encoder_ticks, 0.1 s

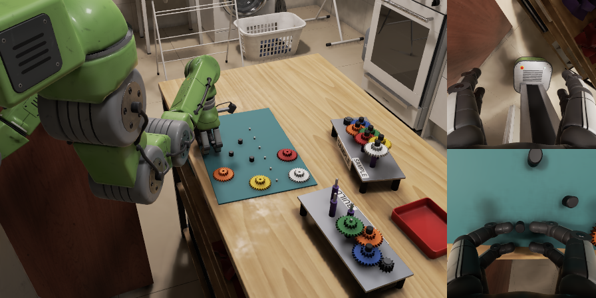R joints -13 15 44 39 138 121 -73, 582 -78 2, 0 0 -100, -71 -70 0, 22, tips 18 -19 130, 18 19 130, -18 19 130, -18 -19 130. L joints -12 -50 88 81 106 164 -153, 363 139 106, 0 0 -100, 0 -100 0, 126, tips 18 74 147, 18 -74 147, -18 -74 147, -18 74 147. Torso joints 739. Base. Camera -285 -589 762, 70 37 -61, 44 -90 -4
1895,2223,2549,2486,3624,3425,1220,22,18,-19,130,18,19,130,-18,19,130,-18,-19,130,1914,1475,3044,2969,3249,3916,311,126,18,74,147,18,-74,147,-18,-74,147,-18,74,147,739,0,0,2048

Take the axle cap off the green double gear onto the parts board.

1895,2220,2559,2486,3617,3436,1213,24,18,-21,131,18,19,130,-18,19,130,-18,-20,131,1914,1475,3044,2969,3249,3916,311,126,18,74,147,18,-74,147,-18,-74,147,-18,74,147,739,0,0,2048
